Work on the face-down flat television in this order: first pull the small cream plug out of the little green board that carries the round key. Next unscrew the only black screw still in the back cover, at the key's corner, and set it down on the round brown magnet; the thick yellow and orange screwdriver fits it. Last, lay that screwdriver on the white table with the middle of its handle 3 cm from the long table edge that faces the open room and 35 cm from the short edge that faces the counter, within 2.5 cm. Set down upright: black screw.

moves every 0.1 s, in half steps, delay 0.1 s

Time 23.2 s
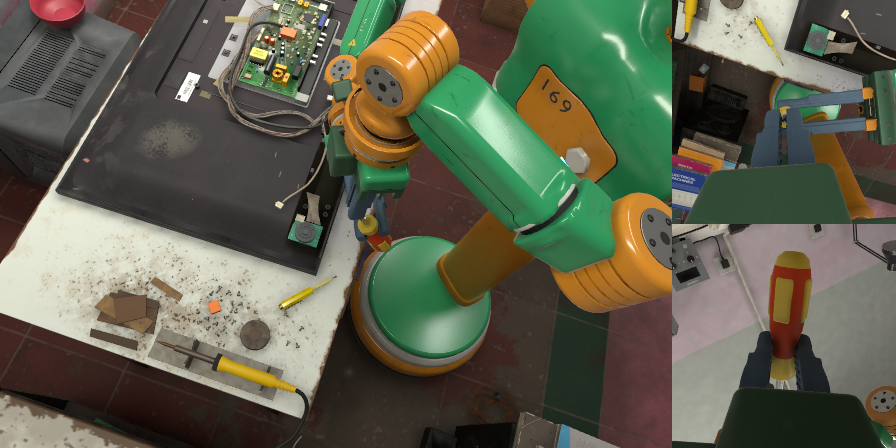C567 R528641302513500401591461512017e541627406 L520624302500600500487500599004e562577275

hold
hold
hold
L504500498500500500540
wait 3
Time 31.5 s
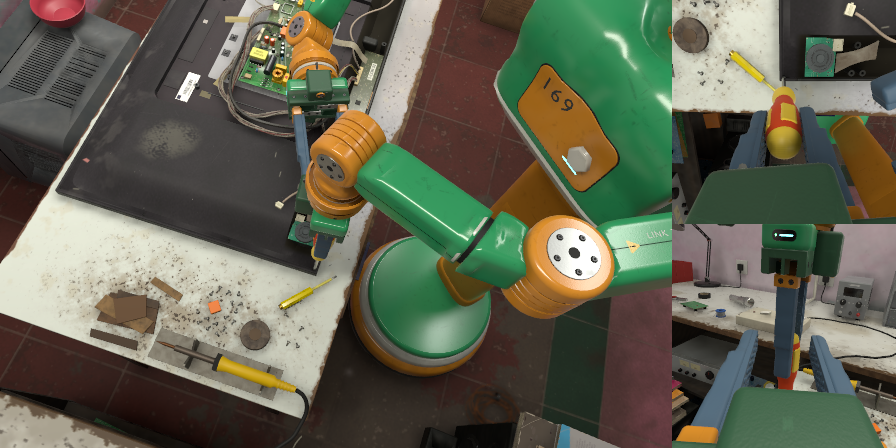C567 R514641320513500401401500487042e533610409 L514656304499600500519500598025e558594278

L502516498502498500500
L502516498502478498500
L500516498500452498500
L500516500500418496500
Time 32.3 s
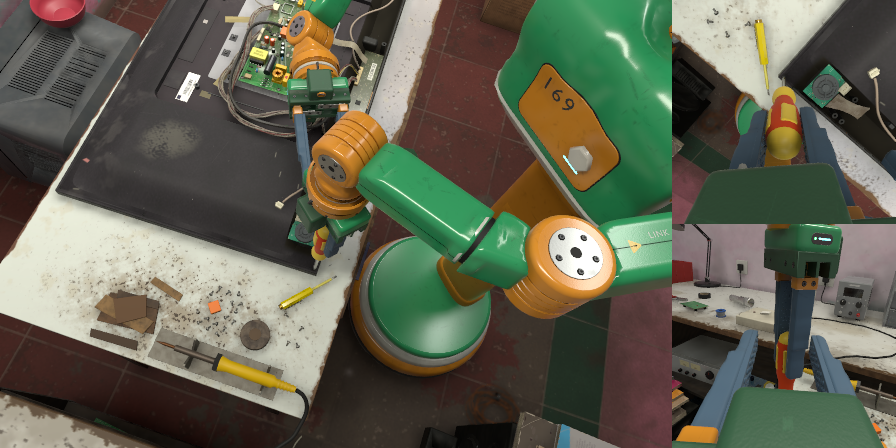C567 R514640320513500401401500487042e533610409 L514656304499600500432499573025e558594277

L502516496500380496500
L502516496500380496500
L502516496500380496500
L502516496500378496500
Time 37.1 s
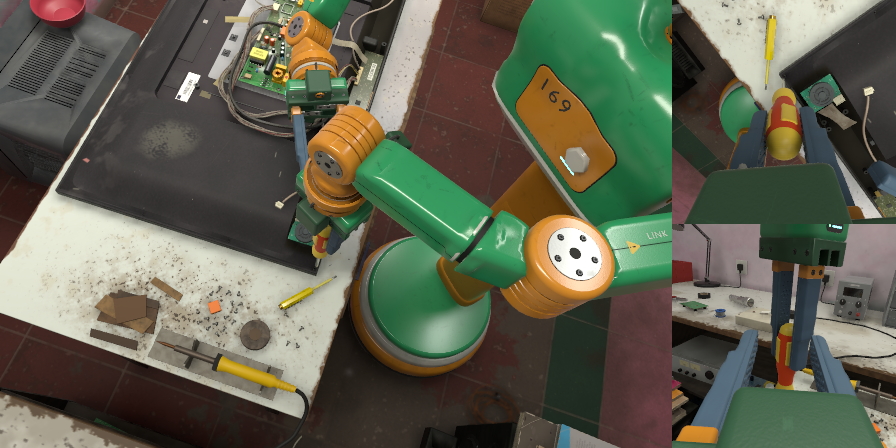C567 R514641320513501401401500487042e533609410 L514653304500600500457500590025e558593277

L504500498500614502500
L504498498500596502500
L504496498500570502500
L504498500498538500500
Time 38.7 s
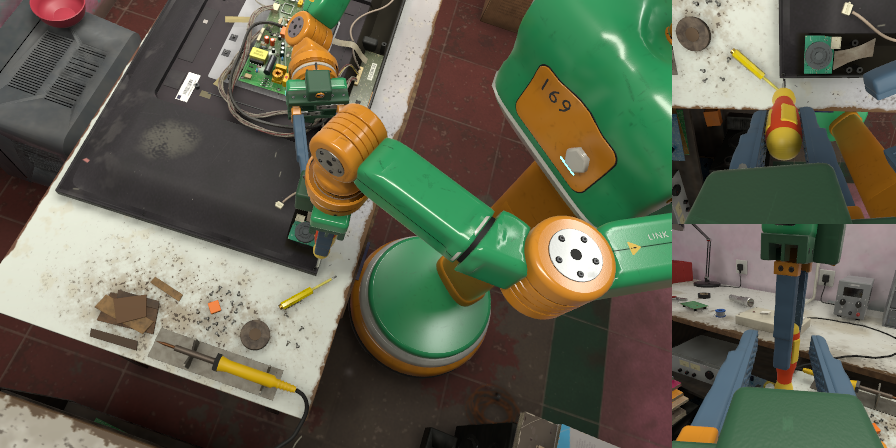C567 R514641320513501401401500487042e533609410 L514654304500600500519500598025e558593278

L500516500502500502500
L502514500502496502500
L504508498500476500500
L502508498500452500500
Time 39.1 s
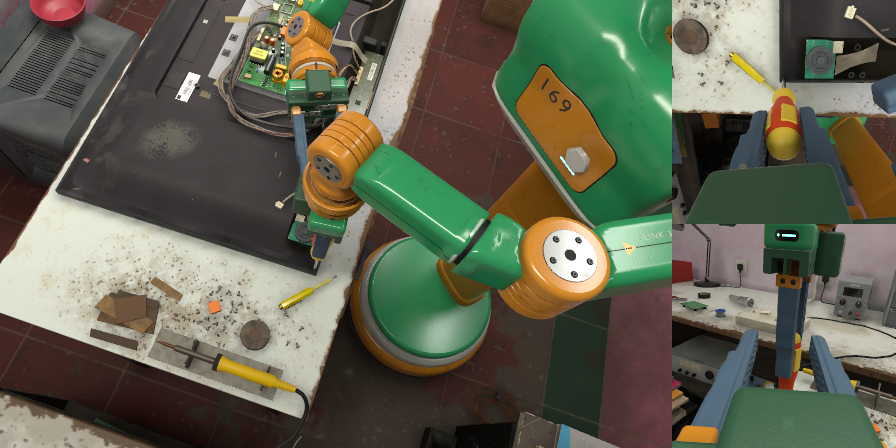C567 R514641320513501401401500487042e533609410 L513656304499600500512500599025e558594278

L502508498500420498500
L502508496502396498500
L502508496502382498500
L504508496500380498500
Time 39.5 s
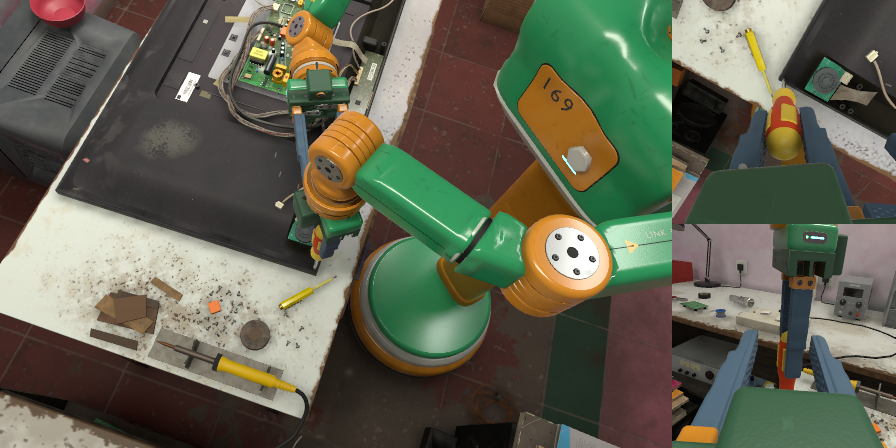C567 R514641320513501401401500487042e533610409 L513656304500600501439499579025e558594278

L504508496500382498500
L504508496500382498500
L504508496500380498500
L506508497500378498500
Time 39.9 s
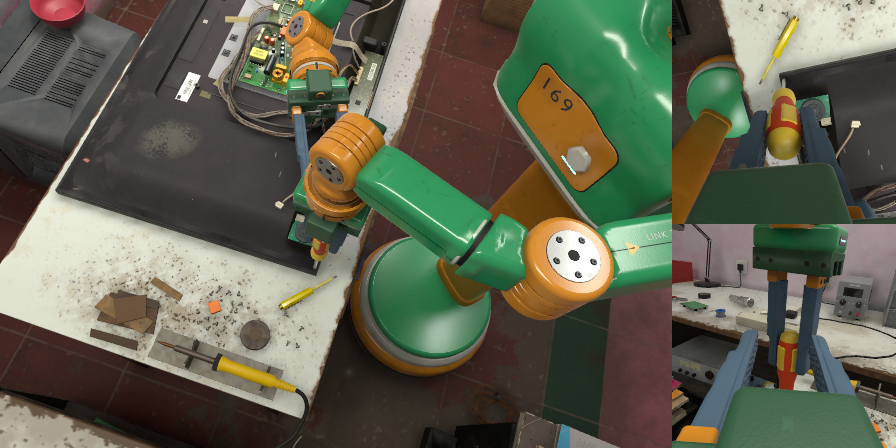C567 R514641320513500401401500487042e533610409 L514656304499600500400499507025e558594277

L506508497500380498500
L506508497500382496500
L506508499500380496500
L506508499500380496500
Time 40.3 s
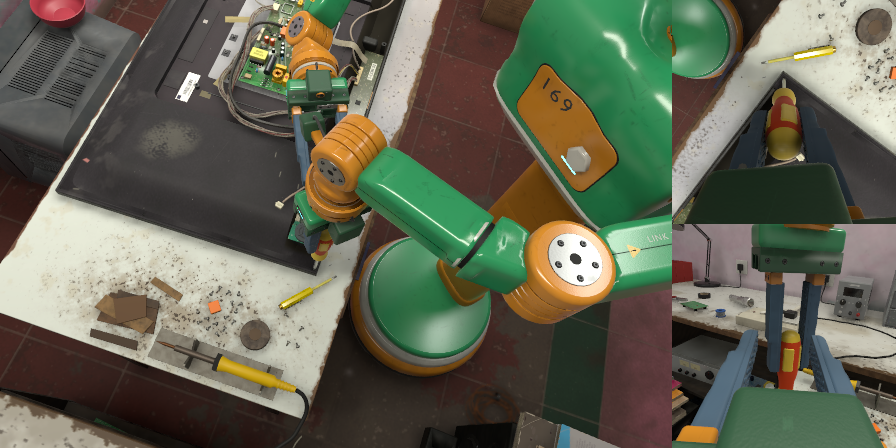C567 R514641320513501401401500487042e533610409 L514656304499600501429499430025e558594277

L508508499500380496500
L508508499500380496500
L506508501500380496500
L506508501500382496500
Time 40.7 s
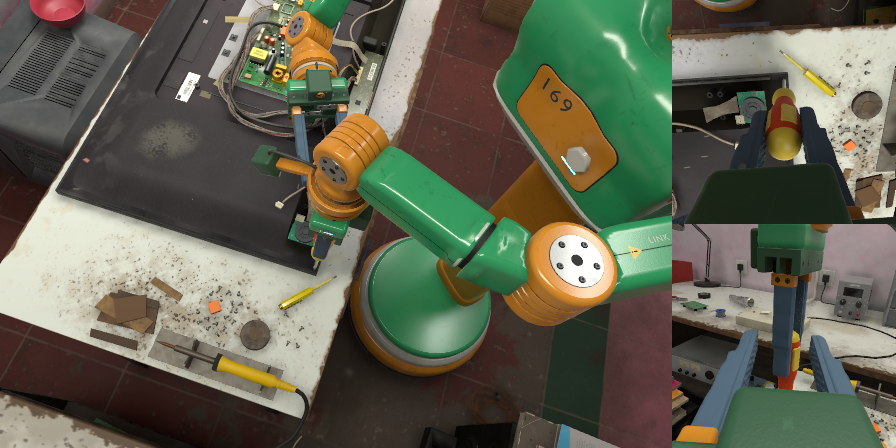C567 R514641320513501401401500487042e533610409 L514656304498600500495500400025e558594276

L506508501500382496500
L506508501500380496500
L504508500502380496500
L504508500502382496500
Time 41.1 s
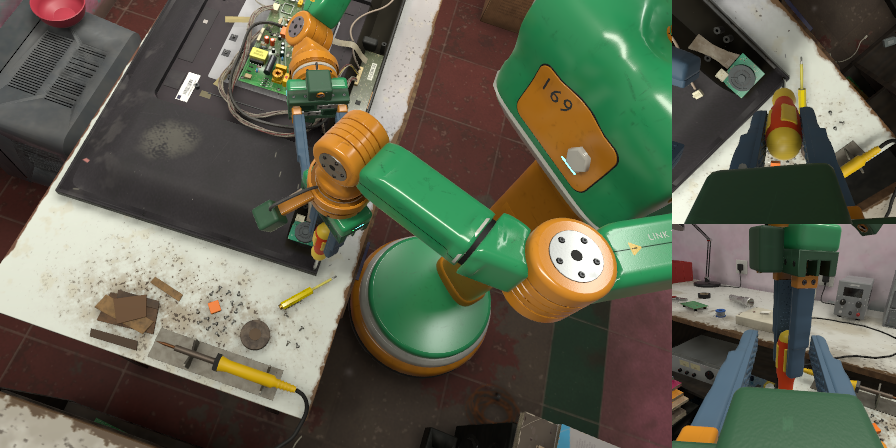C567 R514641320513501401401500487042e533610409 L514656304498600500579501438025e558593277

L504508500502380496500
L504508500502382496500
L504508500502378496500
L504508500502384496500
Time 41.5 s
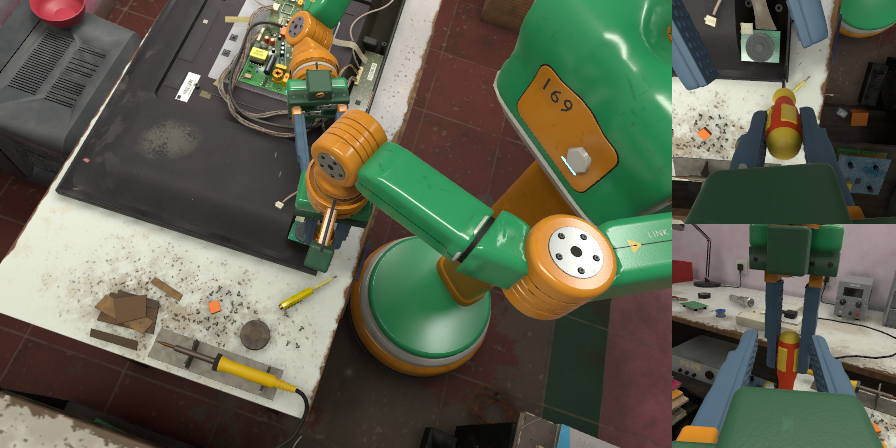C567 R514641320513501401401500487042e533610409 L514655304499600500600501507025e558593278

L504506500502404496500
L504502500502430498500
L504494500502460498500
L504486500502488498500
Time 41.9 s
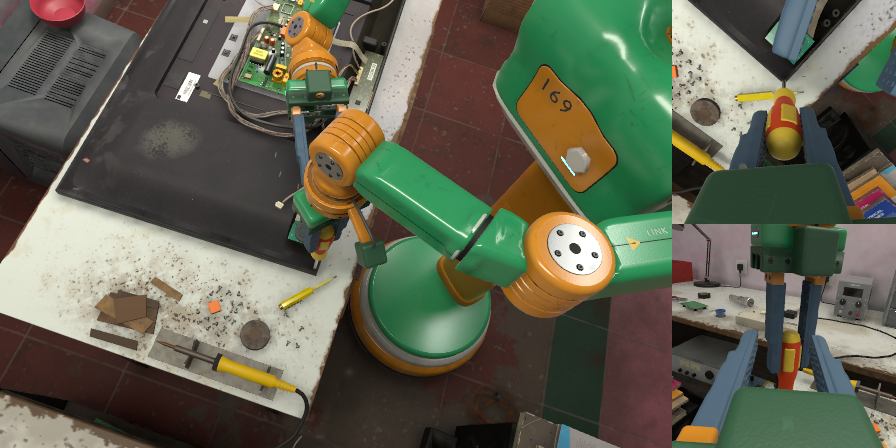C567 R514641320513501401401500487042e533610410 L513655304500600500583500556025e558593278

L504486500500520500500
L506492499500548502500
L506498499500580502500
L506500499500604502500
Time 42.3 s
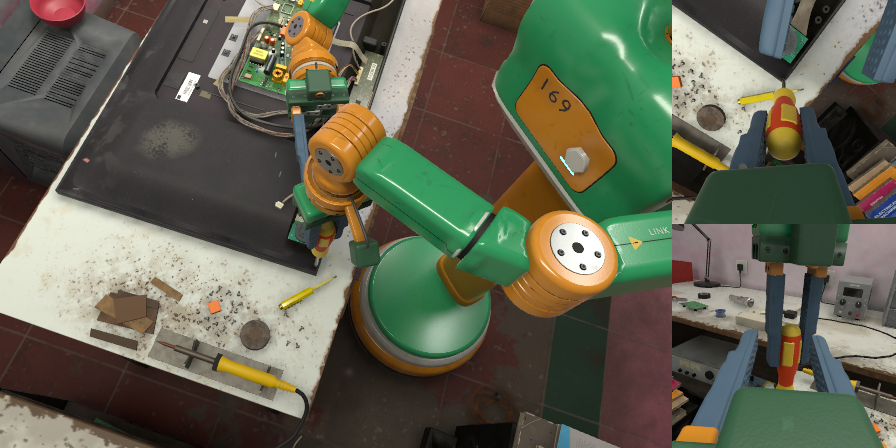C567 R514641320513501401401500487042e533609410 L514653305500600500596500528025e558592278

L504500498500616502500
L504500498500618502500
L504500498500616502500
L506500499500620502500
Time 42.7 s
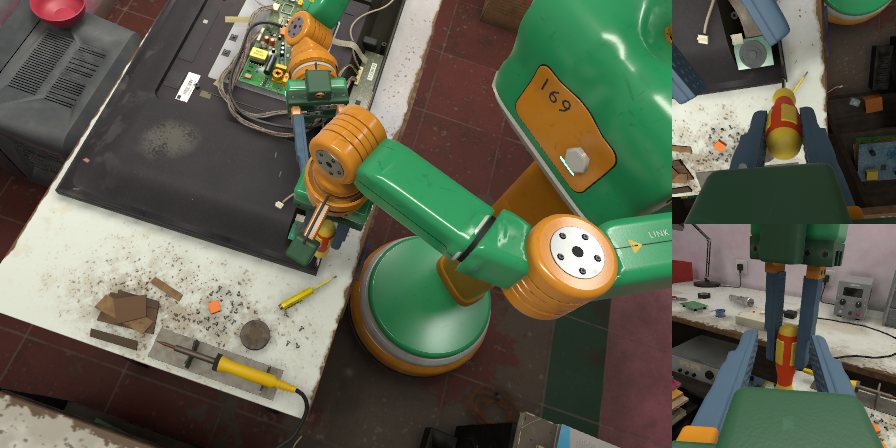C567 R514641320513501401401500487042e533609410 L514654304500600500585500447025e558592277

L504498496500618502500
L504498496500618502500
L504500498500618502500
L504500498500620502500
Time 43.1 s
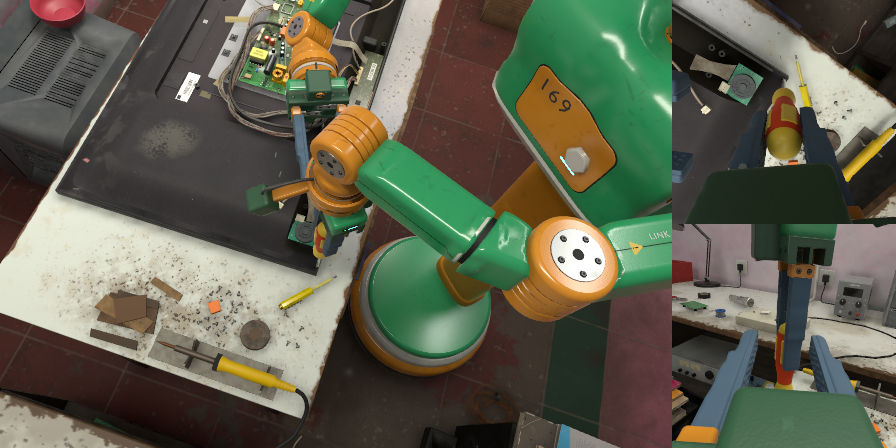C567 R514641320513501401401500487042e533609410 L514653304500600500517500401025e558593277

L502500498500618502500
L502500496500618502500
L502500498500618502500
L502500498500618502500
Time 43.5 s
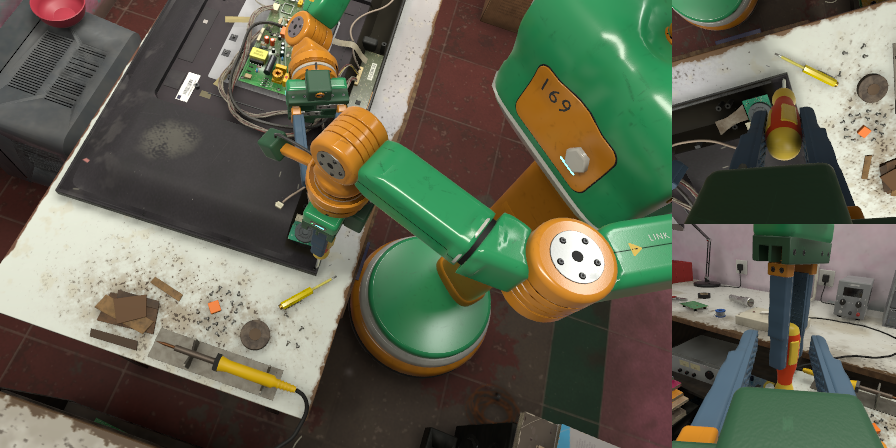C567 R514641320513501401401500487042e533609410 L514654304500600500438500422025e558593277

L502500498500620502500
L502498498500618500500
L502498498500620500500
L502500500500618502500
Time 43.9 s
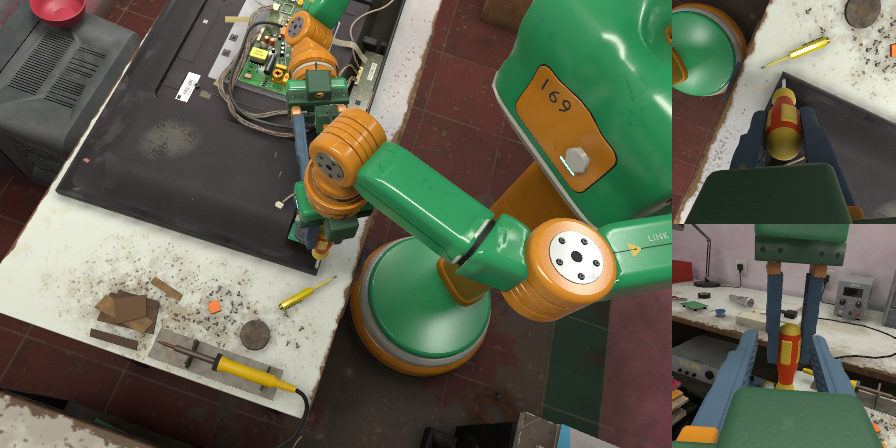C567 R514641320513501401401500487042e533609410 L514653304500600500400500507025e558593277

L502500500500616502500
L504500500500618502500
L504498500500620502500
L502498498500620502500
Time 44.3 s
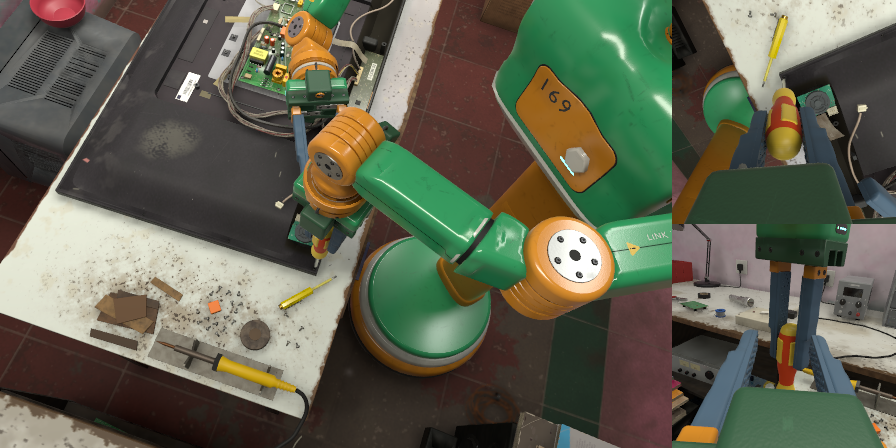C567 R514641320513501401401500487042e533609410 L513654304500600501431499572025e558593277

L502498500498618502500
L504500500498614502500
L504504500500596502500
L504506500500568500500
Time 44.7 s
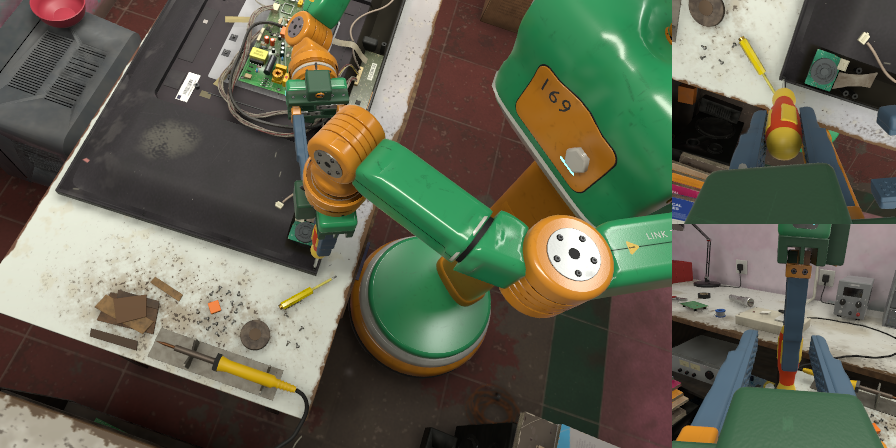C567 R514641320513501401401500487042e533609410 L513654304500600500502500600025e558594278

L504504498500538500500
hold
hold
hold
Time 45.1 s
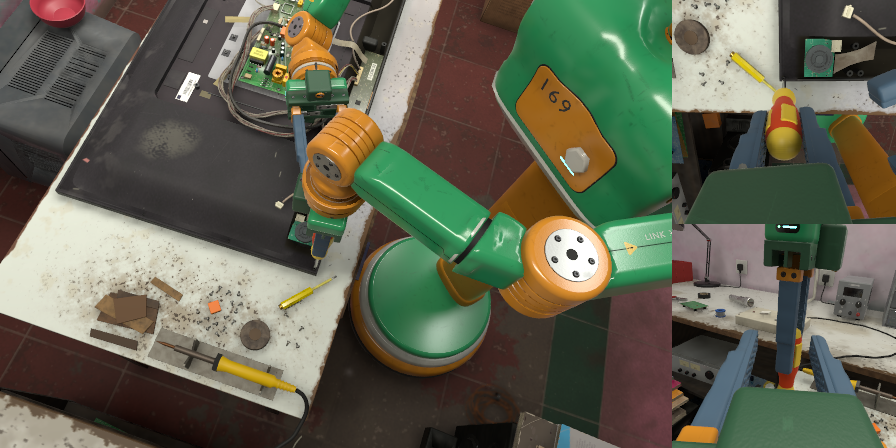C567 R514641320513501401401500487042e533609410 L513654304500600500519500598025e558594278

L504506500
L502512500500496500500
L502512500500476500500
L502510498500452500500
L502510498500420500500
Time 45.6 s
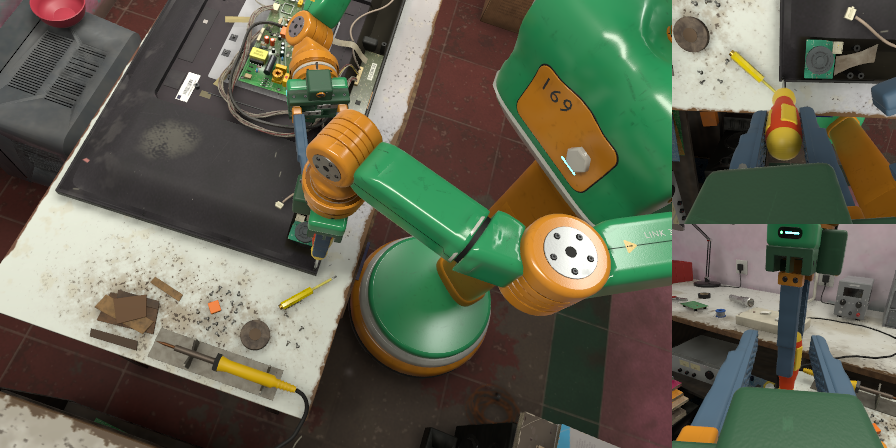C567 R514640320513500401401500487042e533610409 L514655304500600500508500600025e558594278

L500510496500394498500
L502510496500382498500
L502510496500382498500
L505510494500380500500
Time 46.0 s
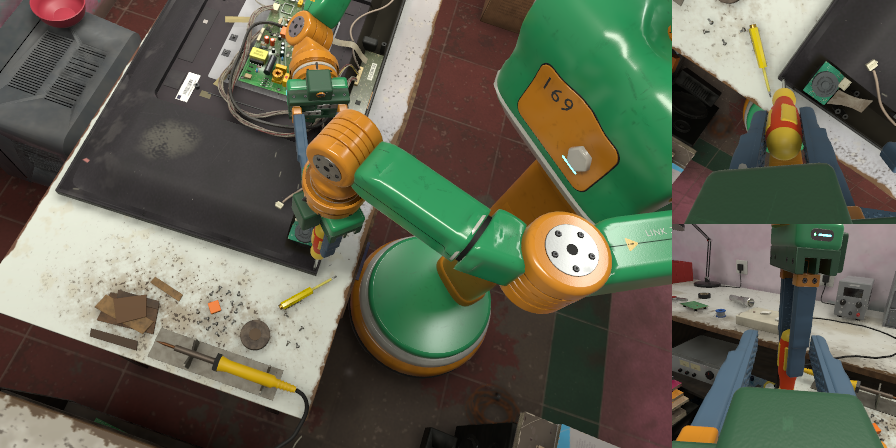C567 R514641320513500401401500487042e533610409 L513655304500600500439500579025e558594278

L505510494500380498500
L504510496500380498500
L504510496500382496500
L506510497500382498500
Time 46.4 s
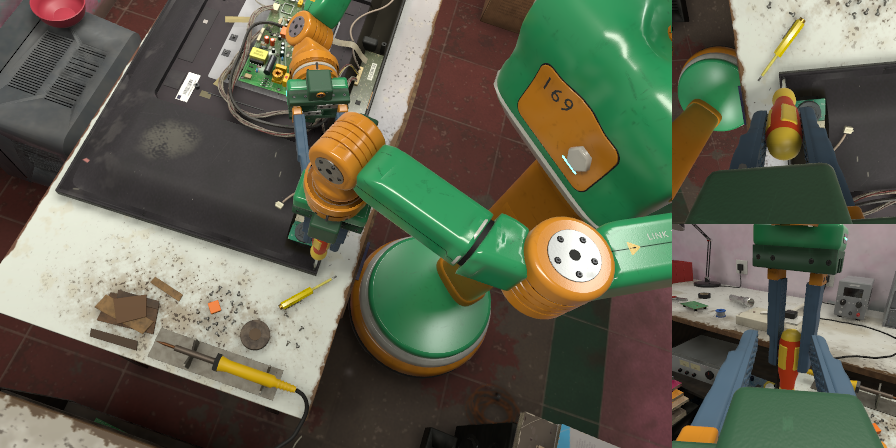C567 R514641320513501401401500487042e533610409 L513655304499600501400499507025e558594277

L506510497500380496500
L506510499500380496500
L506510499498380496500
L508510501498382496500
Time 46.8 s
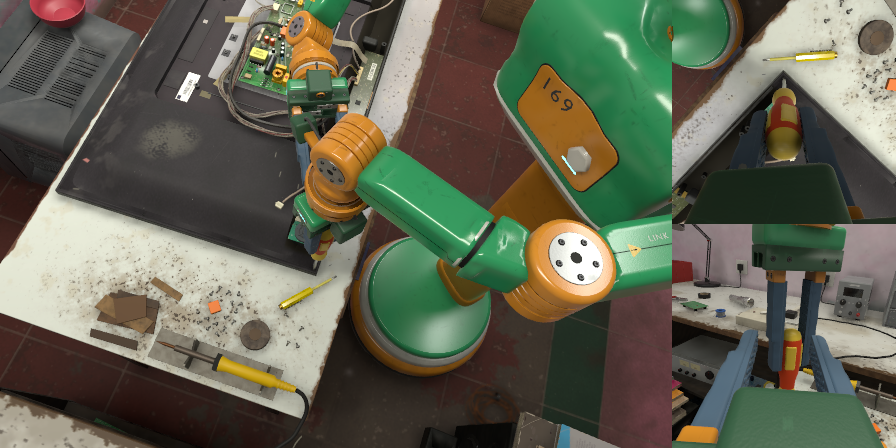C567 R514641320513501401401500487042e533610409 L514655304499600501429499429025e558594277

L508510501500382496500
L508510499502382496500
L506510499502380496500
L506510501502380496500
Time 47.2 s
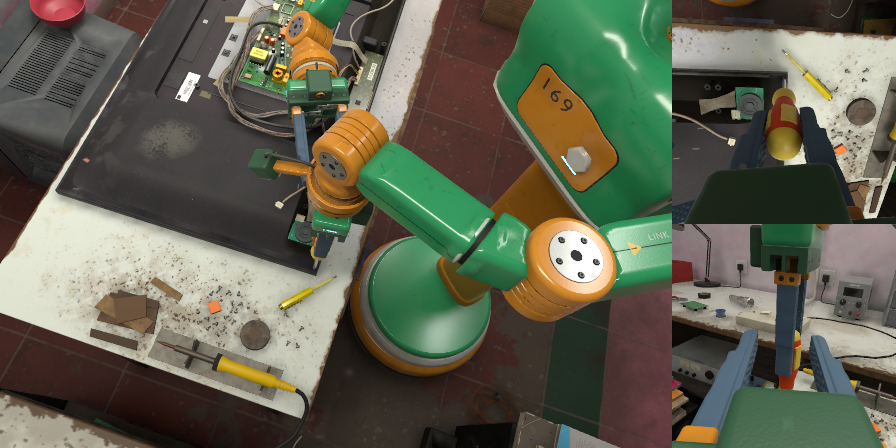C567 R514641320513501401401500487042e533610409 L514655304498600500505500400025e558594277

L506510503500380496500
L504510502502380496500
L504510500502382496500e497512506
L502510500504380496500e497512506
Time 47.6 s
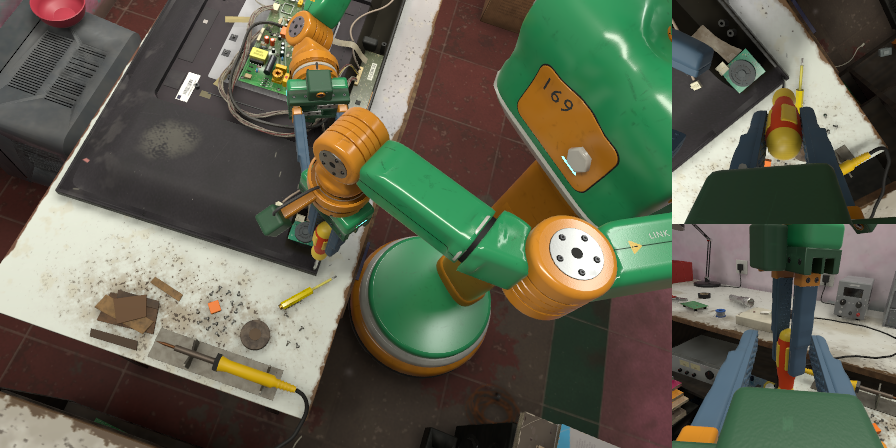C567 R514641320513501401401500487042e533610409 L514655304499600499585501447025e558594278

L502510500502380496500e500508504
L502510502502380498500e498506504
L502510502502386498500e502506502
L502508500502404498500e500506502
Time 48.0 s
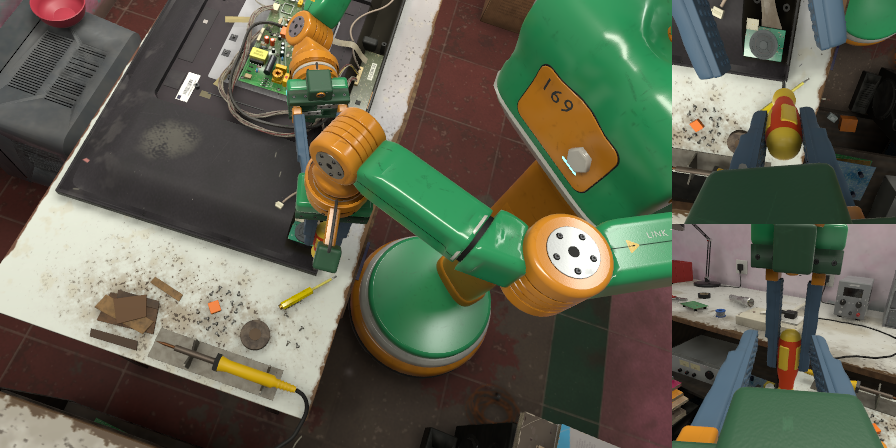C567 R514641320513501401401500487042e533610409 L514655304499600499596501527025e558594278

L502504500502428498500e500506500
L502496500502460498500
L502488500502488500500
L504488498500520500500
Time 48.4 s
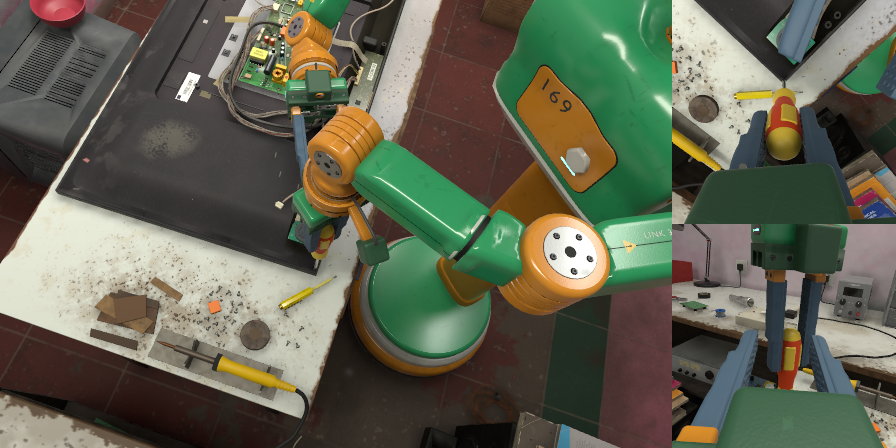C567 R513641320513501401401500487042e533610410 L513655305500600500582500557025e558594278

L506492499500548502500
L506498501500580502500
L506500501500604502500
L506500499500614502500
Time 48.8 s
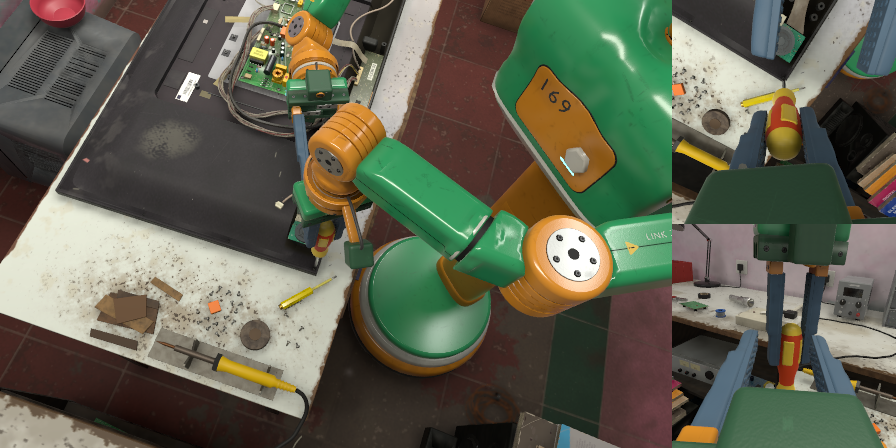C567 R514641320513501401401500487042e533610410 L514653305500600500600500508025e558594278

L504500498500618502500
L504500498500618502500
L504500498500618502500
L504498496500618502500
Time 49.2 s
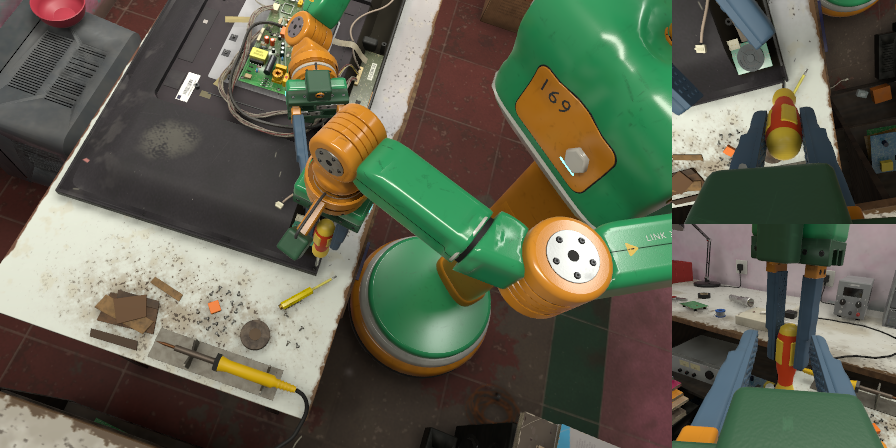C567 R514641320513501401401500487042e533610410 L514653305500600500579500439025e558594277

L504498496500620502500
L504500496500618502500
L504500498500618502500
L504500498500618502500
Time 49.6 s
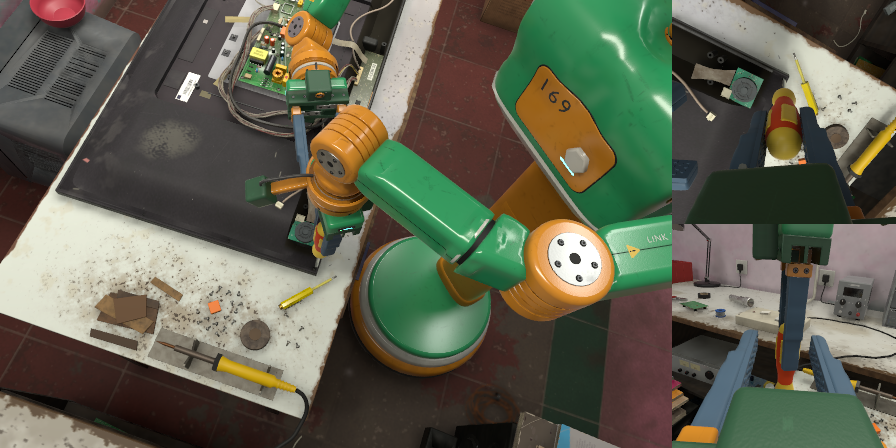C567 R514641320513501401401500487042e533610410 L514653304500600500507500400025e558594277

L502498498500620502500
L502500496500618502500
L502500498500616502500
L502500498500618502500
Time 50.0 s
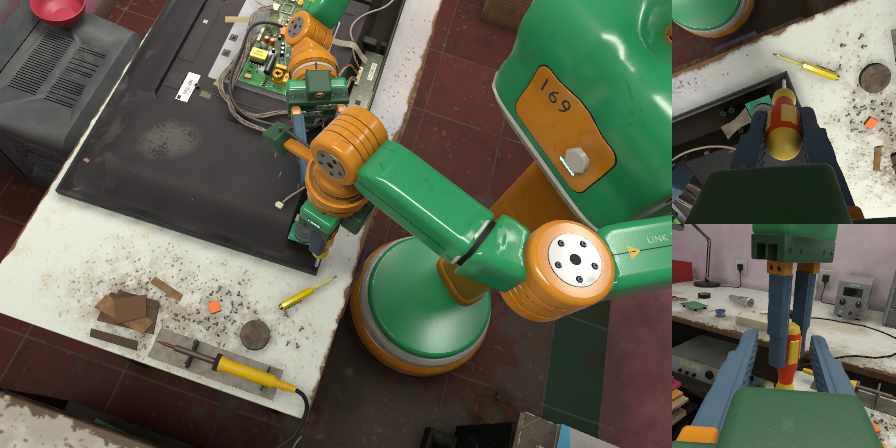C567 R514641320513501401401500487042e533610410 L514653304499600500429500429025e558594277

L502498498498618500500
L502498498498618502500
L502500500500618502500
L502500500500618500500
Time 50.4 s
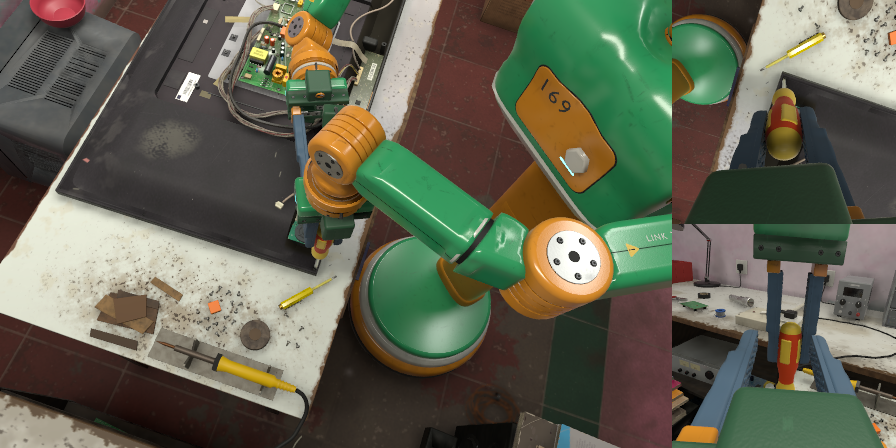C567 R514641320513500401401500487042e533610410 L513653304499600500401499517025e558594277

L504500500500618500500
L502500500500618502500
L502500500500618502500
L504498500500618502500
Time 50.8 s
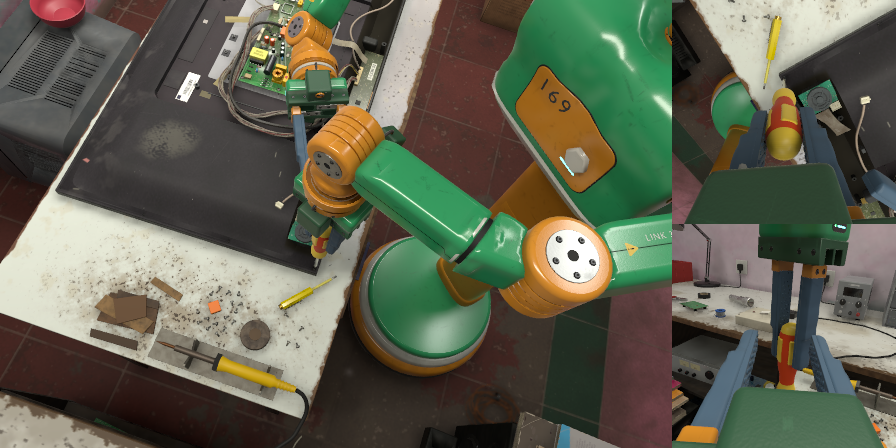C567 R514641320513501401401500487042e533610410 L513653304500600500447500585025e558594278

L504498500500614502500
L504502500500596502500
L504506498498570502500
L504504498498538500500
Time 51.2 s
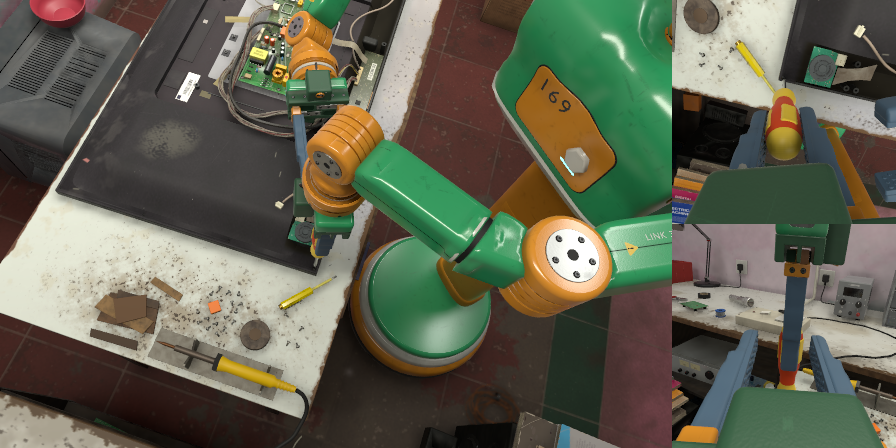C567 R514641320513501401401500487042e533610410 L513654304500600501508499600025e558594278

L504502498500514500500
L504500500
hold
hold
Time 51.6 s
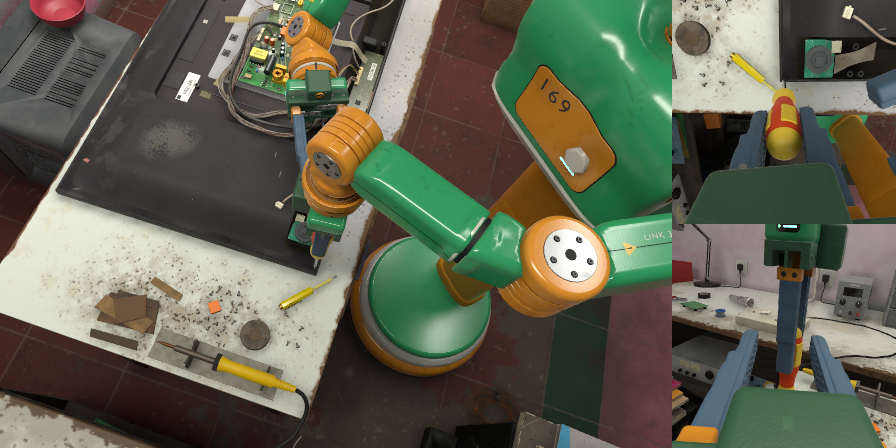C567 R514641320513501401401500487042e533610410 L513654304500600500519500598025e558594278

L504506500
L504512500500496500500
L504510498500476500500
L504508498502450500500
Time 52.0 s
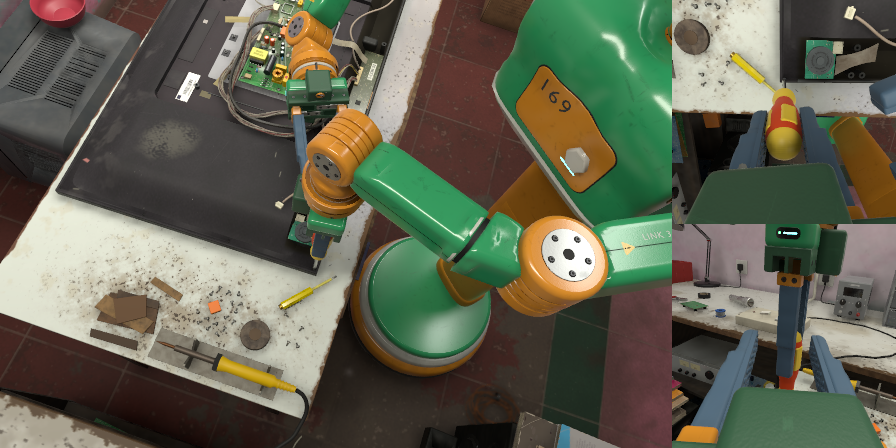C567 R514641320513501401401500487042e533610410 L513655304500600500512501599025e558595278

L502508498502420498500
L502508498502396498500
L502508498500384498500
L504508496502380498500
